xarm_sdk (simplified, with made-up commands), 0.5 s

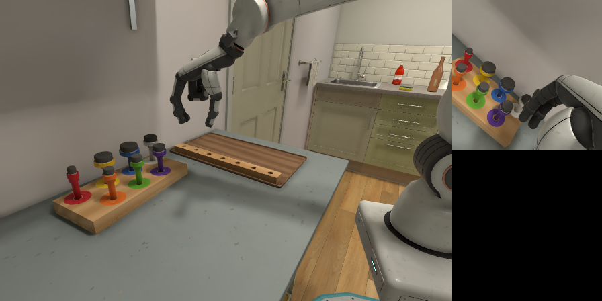R 657 -32 1059, 3 0 -100, 99 -11 3, 55, tips 21 28 177, 34 104 178, 9 104 178, -14 57 94, -30 55 85. Base. Camera 405 593 1248, 24 -89 -39, -96 -27 3
arm.set_servo_cartesian([656.7, -32.4, 1059.0, 178.1, -0.2, 83.8])
arm.set_gripper_position(342)
arm.move_thumb(21.1, 28.2, 176.6)
arm.move_index(33.9, 104.4, 178.1)
arm.move_middle(8.9, 104.3, 177.5)
arm.move_ring(-14.3, 57.3, 93.7)
arm.move_little(-30.3, 55.3, 84.5)
base.move(0.0, 0.0, 0.0)

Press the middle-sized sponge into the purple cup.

finish()
